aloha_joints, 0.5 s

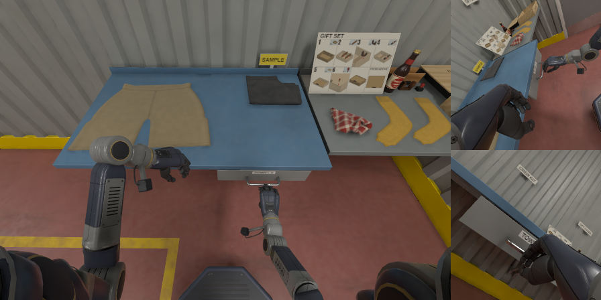R joints 5 -5 -14 49 15 42 -12, 478 -159 716, 73 -1 -68, 68 -1 73, 4, tips 15 37 124, 21 56 126, 4 56 125, -13 57 122, -27 58 109. L joints 47 18 -44 109 43 -96 -42, 421 155 953, 0 0 -100, -56 83 0, 20, tips 15 -29 125, 21 -65 126, 4 -64 125, -12 -65 122, -28 -66 110. Torso joints 655. Base. Head 0 53. Camera 106 1 1508, 61 0 -80, 0 -100 0
[0.813, 0.319, -0.768, 1.911, 0.753, -1.681, -0.739, 0.21, 0.015, -0.029, 0.125, 0.021, -0.065, 0.126, 0.004, -0.064, 0.125, -0.012, -0.065, 0.122, -0.028, -0.066, 0.110, 0.080, -0.095, -0.244, 0.847, 0.269, 0.738, -0.207, 0.04, 0.015, 0.037, 0.124, 0.021, 0.056, 0.126, 0.004, 0.056, 0.125, -0.013, 0.057, 0.122, -0.027, 0.058, 0.109, 0.655, 0.000, 0.000, 0.000, 0.001, 0.918]

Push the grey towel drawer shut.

[0.812, 0.319, -0.768, 1.910, 0.753, -1.681, -0.738, 0.21, 0.015, -0.029, 0.125, 0.021, -0.065, 0.126, 0.004, -0.064, 0.125, -0.012, -0.064, 0.122, -0.028, -0.066, 0.110, 0.079, -0.074, -0.251, 0.831, 0.281, 0.732, -0.212, 0.06, 0.015, 0.037, 0.124, 0.021, 0.056, 0.126, 0.004, 0.058, 0.126, -0.013, 0.057, 0.122, -0.027, 0.058, 0.109, 0.655, 0.000, 0.000, 0.000, 0.002, 0.917]
